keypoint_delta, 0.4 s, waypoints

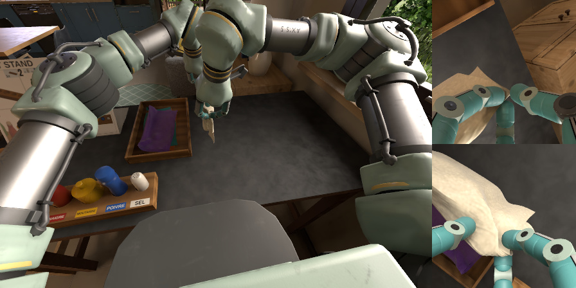R -19 294 382, -13 95 29, 13 31 -94, 21, tips 0 -39 147, 8 2 145, -8 3 146. L -58 293 602, 5 85 52, -22 -50 84, 6, tips 0 16 147, 8 -4 146, -8 -3 146. Base. Head -10 48. Camera 479, 0 75 66, 100 0 0

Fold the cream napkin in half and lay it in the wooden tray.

R471501528498502492494494521t500500500i497500499m504499498 L469505524501492508499488520t500499500i496501498m503501499 B500500500 E500500
